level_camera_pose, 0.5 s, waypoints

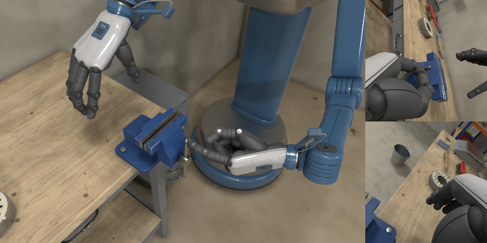R -174 493 563, 0 100 0, -62 0 -78, 136, tips 21 -15 175, 30 148 177, 6 149 178, -18 150 173, -40 147 146. L 88 565 522, -61 -9 79, 77 -34 55, 0, tips 47 -110 134, 40 -151 174, 8 -57 91, -14 -54 83, -31 -53 77. Camera 680, 0 73 69, 100 -1 0
R457623391500600500438500422136t500500500i500500500m500500500r500500500l500500500 L522641381439491579577466555000t500500500i500500500m500500500r500500500l500500500

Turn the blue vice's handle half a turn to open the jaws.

R456623391500600500438500422136 L512649368439491579577467555000i504492497
